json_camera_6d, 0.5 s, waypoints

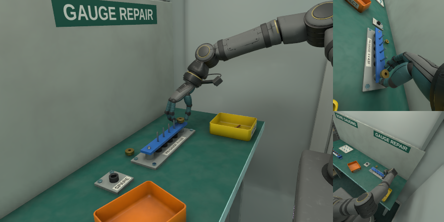R 44 24 761, 4 93 35, -93 17 -34, 30, tips 13 18 104, 20 60 105, 6 61 105. Base. Camera 1142, -3 -94 -35
{"arm": {"position": [0.044, 0.024, 0.761], "rotation": [0.377, 0.312, -0.872, -0.925, 0.171, -0.338], "gripper": 0.030, "thumb": [0.013, 0.018, 0.104], "index": [0.020, 0.060, 0.105], "middle": [0.006, 0.061, 0.105]}, "base": [0.000, 0.000, 0.000]}

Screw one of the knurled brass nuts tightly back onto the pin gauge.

{"arm": {"position": [0.046, 0.025, 0.762], "rotation": [0.997, -0.010, -0.075, -0.067, 0.344, -0.937], "gripper": 0.030, "thumb": [0.013, 0.018, 0.104], "index": [0.020, 0.060, 0.105], "middle": [0.006, 0.060, 0.105]}, "base": [0.000, 0.000, 0.000]}
